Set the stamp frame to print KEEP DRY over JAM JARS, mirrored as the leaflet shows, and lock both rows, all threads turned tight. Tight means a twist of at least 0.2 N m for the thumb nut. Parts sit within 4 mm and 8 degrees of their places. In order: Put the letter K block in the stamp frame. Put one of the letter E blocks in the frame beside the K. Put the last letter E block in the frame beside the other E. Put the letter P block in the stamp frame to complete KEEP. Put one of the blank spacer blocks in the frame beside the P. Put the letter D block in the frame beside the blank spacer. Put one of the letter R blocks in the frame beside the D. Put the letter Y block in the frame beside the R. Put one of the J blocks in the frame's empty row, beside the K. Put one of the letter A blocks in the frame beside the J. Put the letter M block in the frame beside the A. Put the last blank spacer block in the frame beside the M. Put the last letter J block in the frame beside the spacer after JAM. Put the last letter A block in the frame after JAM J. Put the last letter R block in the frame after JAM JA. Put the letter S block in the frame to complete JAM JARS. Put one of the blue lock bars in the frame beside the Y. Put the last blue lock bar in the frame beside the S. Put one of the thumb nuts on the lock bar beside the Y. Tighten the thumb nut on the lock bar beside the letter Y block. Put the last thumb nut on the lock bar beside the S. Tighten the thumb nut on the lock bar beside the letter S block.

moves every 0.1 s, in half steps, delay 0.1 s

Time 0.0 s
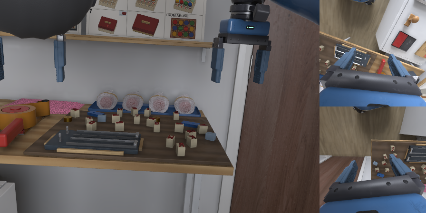C514 R543522400500600500402500481094e576485331 L439522373500600500402500481094e472489305

hold
B501500499
B504500498
R500500500 B507499496
B511499494
B515499492
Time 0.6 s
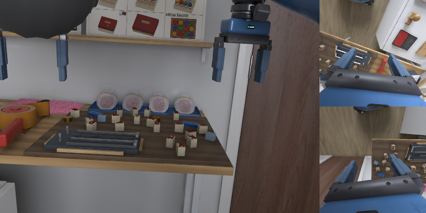C514 R544522402500600500402500482094e576485332 L440522376500600500402500482094e472489307

B519498489
B521498487
B523498486
B526498485
L500498498 B529497484
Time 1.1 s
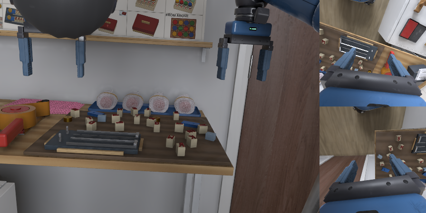C514 R550522414500600500401500486094e578485341 L445522392500600500401500486094e473489320

B530497483
B531497482
B533497481
B534496481
B533496481
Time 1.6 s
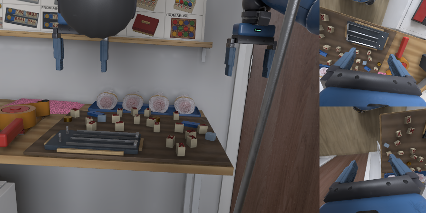C514 R559522431500600500400500493094e582485356 L453522417500600500400500493094e477489342

B533497481
B532497481
B531497482
B530497483
B528498483
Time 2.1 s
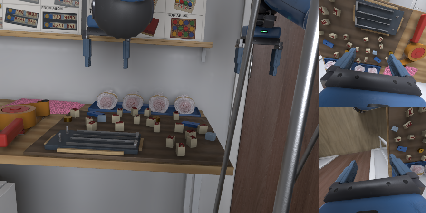C514 R570522447500600500400500500094e588485371 L463522441500600500400500500094e482489365

B526498485
B523498487
B521498488
B517498490
B514498492
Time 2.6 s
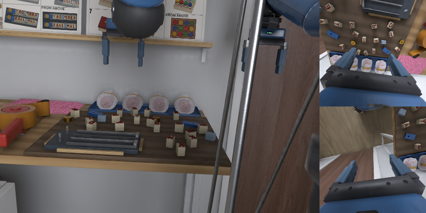C514 R579522459500600500400500506094e593485383 L472522459500600500400500506094e487489383

B510499494
B507500496
hold
hold
hold
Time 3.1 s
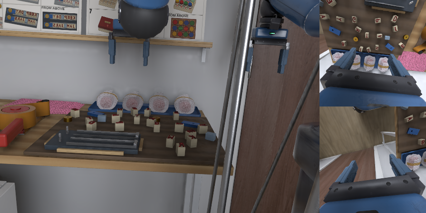C514 R582522463500600500400500507094e596485387 L475522464500600500400500507094e489489389

hold
hold
hold
hold
hold
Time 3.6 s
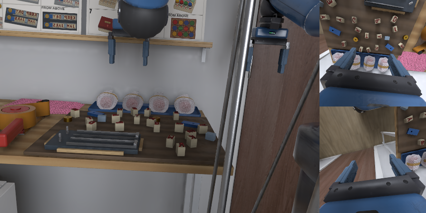C514 R582522463500600500400500507094e595485387 L475522463500600500400500507094e489489389

hold
hold
R500506498e500508500 L500506498e500508500
R500522500e500522500 L500522500e500522500
R500538500e500536500 L500538500e500536500
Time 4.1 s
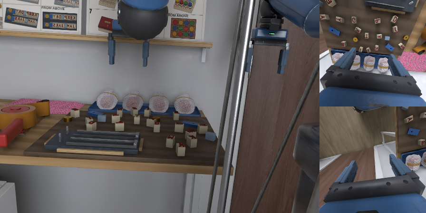C514 R582523462500600500400500507094e596486387 L475523463500600500400500507094e489489389

R500548500e500542498 L500548500e500542498
R500550500e500542498 L500550500e500542498
R500544500e500540500 L500544500e500540500
R500538500e500540500 L500538498e500540500
R500532500e500540502 L500532498e500540502
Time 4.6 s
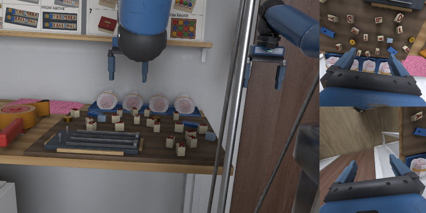C514 R582536463500600500400500507094e596497386 L475536463500600500400500507094e489500388

R500520500e499534504 L500522500e499534504
hold
R500500500
hold
L500500498
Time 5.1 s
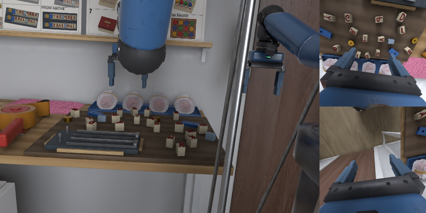C514 R582540463500600500400500507094e595503387 L475540464500600500400500507094e489507389

hold
L505504495500494500460
L516514485500480500460
L533524467502458500460
L553536443502430500500
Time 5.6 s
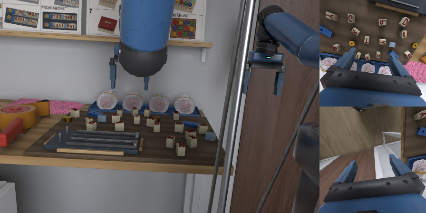C514 R582540463500600500400500507094e595503387 L477542461500600500400500496089e489508387

L569540428500412498460
L574536423500406498469
L574528423500406498500
L574520425499408498500
L574512425499410498500
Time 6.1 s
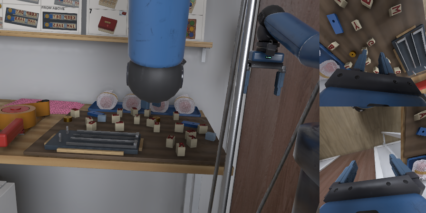C514 R582540462500600500400500507094e596503387 L496551441500600501436501423036e496515366

L574506423499412498500
L574508423499414498500
L574518425500416500500
L565524436500430500500
L544518453499452498500
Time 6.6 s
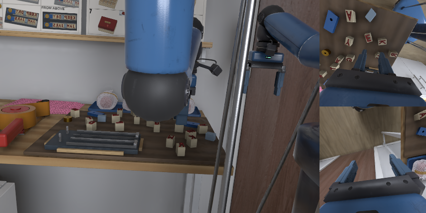C514 R582540463500600500400500507094e595503387 L517555421499600501512501401036e497518347

L525510475499472498500
L510506492
hold
hold
hold
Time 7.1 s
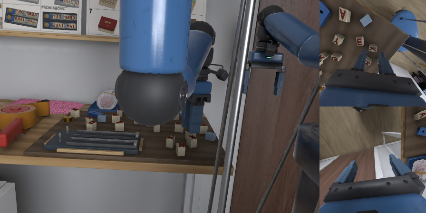C514 R582540463500600500400500507094e595503387 L521557416500600500529500404036e495518342

L498522500500496500500
L494544499500492500500
L494542499
L498528500502498499476
L500514500
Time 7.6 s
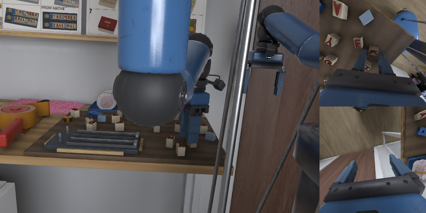C514 R582540463500600500400500507094e596503387 L520565416500600500533500405036e495518341

L500502500500500500500
hold
hold
hold
L500498500
L500484500
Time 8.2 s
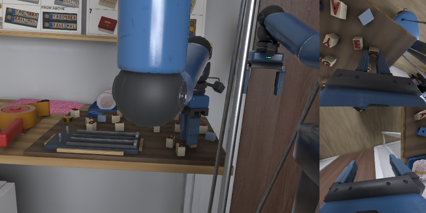C514 R582540463500600500400500507094e596503387 L520566416500600501533501406025e495518340

L500468500
L500460498
L498456500
L485462501500504500500
L468474503500508500500
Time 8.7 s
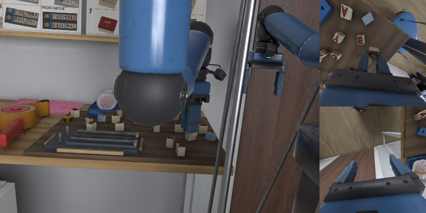C514 R582540463500600500400500507094e596503387 L520556416500600501532501405025e495518342

L437486505500514500500
L410492507500522502500
L398496506500524502500
L397500508500524502500
L397502508500524502500
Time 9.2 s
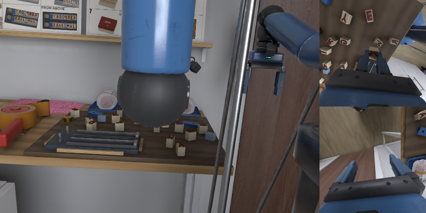C514 R582540463500600500400500507094e596503387 L499553418501600501516501401025e496518341

L403504509500524502500
L426506507501518502500
L453504505501512502500
L479502501
L494500499500502502500
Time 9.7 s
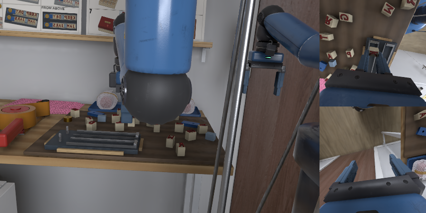C514 R582540463500600500400500507094e596503387 L479554420501600501499501400025e497518344

hold
L502498500
L502502500
L500518500
L500536500
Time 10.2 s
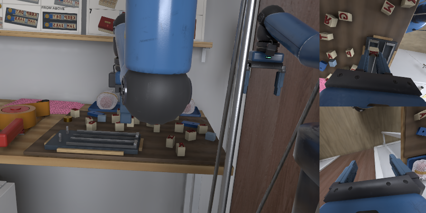C514 R582540463500600500400500507094e596503387 L479555420500600501498501400025e497518344

L502536499
L506528499
L508516500
L508508500
L506504499
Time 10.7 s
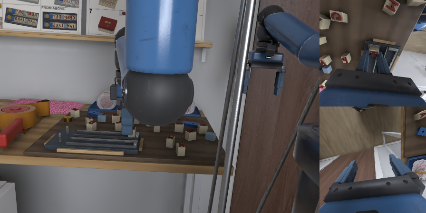C514 R582540463500600500400500507094e595503387 L480563419500600501498501400025e497518342

L504500499500500500513
hold
hold
hold
hold
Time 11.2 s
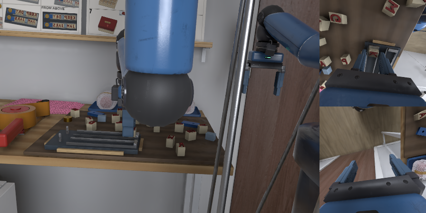C514 R582540463500600500400500507094e595503387 L481563419500600501498501400038e497518342

hold
hold
hold
hold
L500492500
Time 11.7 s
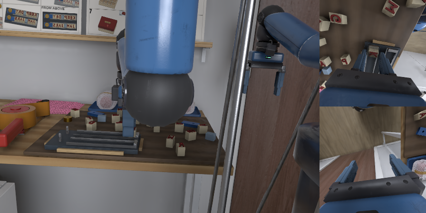C514 R582540463500600500400500507094e596503387 L481563419500600501498501400038e497518342

L500484500500500500503
L500478500
L502476500
L516480502500510500500
L534486506500524500503
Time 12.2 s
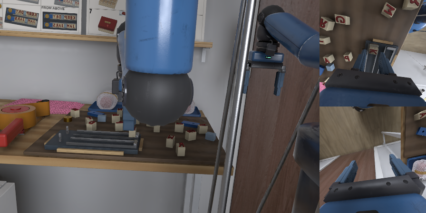C514 R582540463500600500400500507094e596503387 L482558420500600501497501400041e497518343

L565490512500546500500
L595492515498566500500
L607496518498574500500
L607500518500574500500
L607502518500572498500
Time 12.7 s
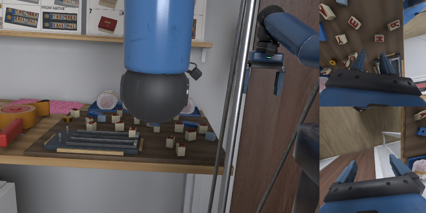C514 R582540463500600500400500507094e595503387 L504556423499600500447500415041e497518345

L603504517500568498500
L577504513500550498500
L548504507500530500500
L522502503500514500500
hold
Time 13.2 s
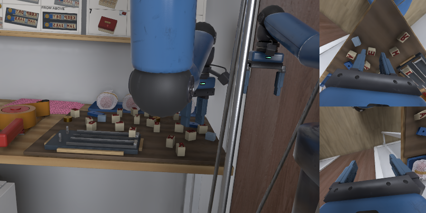C514 R582540463500600500400500507094e595503387 L524557427499600501414500449041e499518353

hold
hold
L500522500500498498500
L500544502
L500542500500498500500
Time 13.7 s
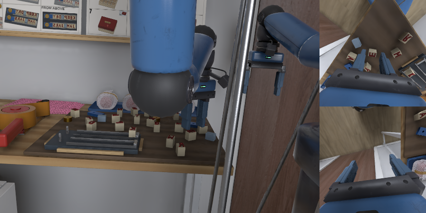C514 R582540463500600500400500507094e595503387 L525560427500600501414501448041e499518352

L500528500500498500471
L500514500
hold
hold
hold
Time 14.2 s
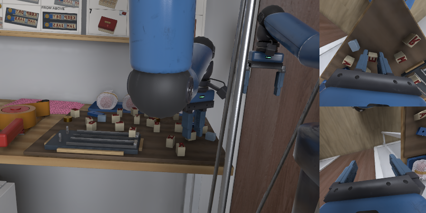C514 R582540463500600500400500507094e596503387 L525566427500600501415501448026e499518352

hold
L500496500
L500484500
L500470500
L500458498
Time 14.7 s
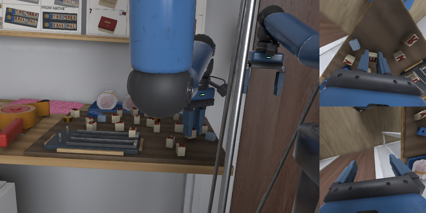C514 R582540463500600500400500507094e596503387 L525563427500600501415501448025e499518352

L499456498500502500500
L488464497500514500500
L474474496498532500500
L452486493498560501500
L434494490500584502500
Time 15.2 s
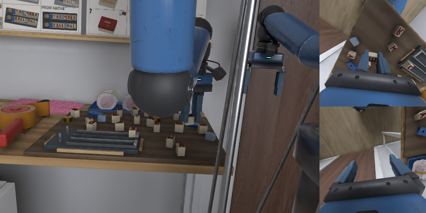C514 R582540463500600500400500507094e596503387 L521554426501600500407501464025e499518352

L427496488501592502500
L425496488501594502500
L425498488500594502500
L426500490500594502500
L426502490500594502500
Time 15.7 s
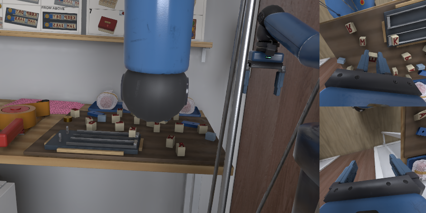C514 R582540462500600500400500507094e596503387 L500553423501600500413501549025e497518347

L424502490501592502500
L425502488501592502500
L425502488501592502500
L436502491500578502500
L456502495500554502500
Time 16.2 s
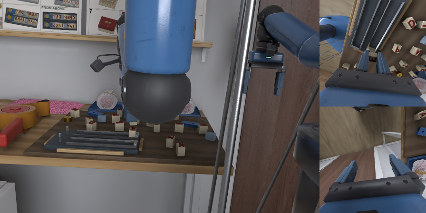C514 R582540463500600500400500507094e596503387 L480554420501600501481500598025e497518345

L476502498501530502500
L492500500501512502500
hold
hold
hold
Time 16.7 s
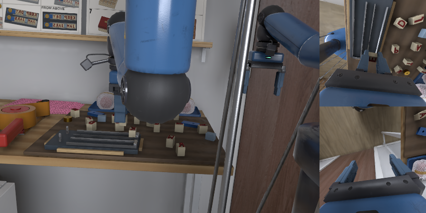C514 R582540463500600500400500507094e596503387 L475554420499600501501499600025e497518345

L500520498
L502538499
L504538499
L506528499
L508516500
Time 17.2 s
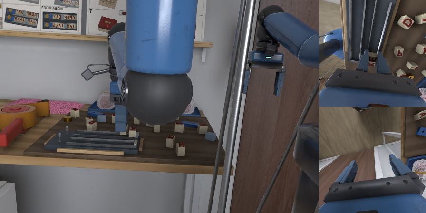C514 R582540463500600500400500507094e595503387 L476561420500600501501499600025e497518344

L508508500
L506502499
L502500499500500500513
hold
hold
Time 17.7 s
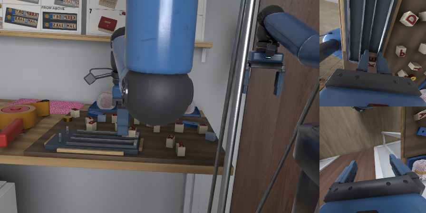C514 R582540463500600500400500507094e595503387 L477563420499600501501499600025e497518343

L502500500
hold
hold
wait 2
L500490500
L500482498500500500503
